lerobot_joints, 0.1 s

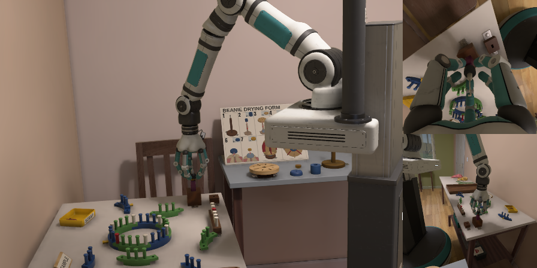R joints 9 47 106 -1 27 -137, 555 -83 799, 0 -1 -100, -62 78 0, 37, tips 0 -26 147, 25 -9 147, 16 22 147, -16 22 147, -25 -8 146. Torso joints 714. Base. Camera -321 1466 1339, 46 -86 -22, -88 -46 -5
{"j1.pos": 9.5, "j2.pos": 46.8, "j3.pos": 106.4, "j4.pos": -0.6, "j5.pos": 26.8, "j6.pos": -137.3, "grip.pos": 24, "thumb_x.pos": 0.0, "thumb_y.pos": -26.4, "thumb_z.pos": 146.5, "index_x.pos": 25.5, "index_y.pos": -8.7, "index_z.pos": 146.7, "middle_x.pos": 15.8, "middle_y.pos": 21.7, "middle_z.pos": 146.8, "ring_x.pos": -15.5, "ring_y.pos": 21.5, "ring_z.pos": 146.7, "little_x.pos": -25.4, "little_y.pos": -8.5, "little_z.pos": 146.3, "t1.pos": 714.5, "forward.pos": 0.0, "left.pos": 0.0, "turn_left.pos": 0.0}

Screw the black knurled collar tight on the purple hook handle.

{"j1.pos": 9.4, "j2.pos": 46.8, "j3.pos": 106.3, "j4.pos": -0.7, "j5.pos": 26.8, "j6.pos": -159.6, "grip.pos": 18, "thumb_x.pos": 0.0, "thumb_y.pos": -21.4, "thumb_z.pos": 146.5, "index_x.pos": 20.5, "index_y.pos": -6.7, "index_z.pos": 146.7, "middle_x.pos": 12.8, "middle_y.pos": 17.7, "middle_z.pos": 146.8, "ring_x.pos": -12.5, "ring_y.pos": 17.5, "ring_z.pos": 146.8, "little_x.pos": -21.4, "little_y.pos": -6.5, "little_z.pos": 146.3, "t1.pos": 714.5, "forward.pos": -0.1, "left.pos": 0.1, "turn_left.pos": 0.0}
